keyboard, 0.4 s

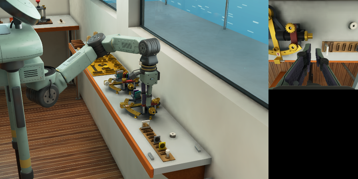R 63 666 1469, -1 100 1, 32 1 -95, 12. Base. Camera 776, 0 38 92, 100 -1 0

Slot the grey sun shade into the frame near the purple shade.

> d22 f20 s108
